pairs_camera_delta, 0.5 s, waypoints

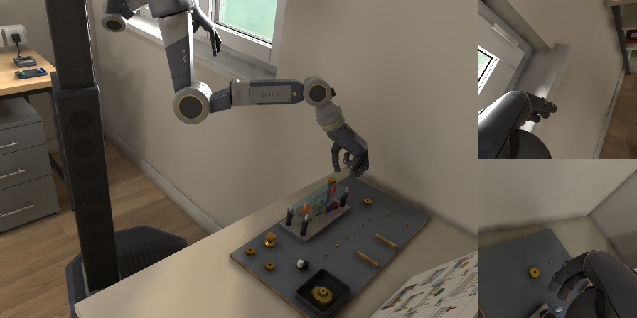R 283 28 1054, -7 85 53, 95 23 -24, 24, tips 13 27 124, 24 67 125, 6 65 124, -10 41 59, -22 40 54. L -140 -390 1405, -25 83 50, -97 -17 -19, 96, tips 15 12 123, 21 -106 124, 4 -106 125, -13 -107 122, -28 -104 102. Base. Camera 671, 8 -85 -53

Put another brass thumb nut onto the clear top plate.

R: position x=+77 y=+48 z=+28 rotation rx=-0.8 ry=+7.1 rz=+4.7 grip=+2 thumb thumb_x=+2 thumb_y=-1 thumb_z=+1 index index_x=+0 index_y=+0 index_z=+0 middle middle_x=+1 middle_y=+2 middle_z=+1 ring ring_x=+0 ring_y=+0 ring_z=+5 little little_x=+1 little_y=-1 little_z=+4 | L: position x=+1 y=+0 z=+0 rotation rx=+0.0 ry=+0.0 rz=+0.1 | base forward=+0 left=+0 turn_left=+0.0
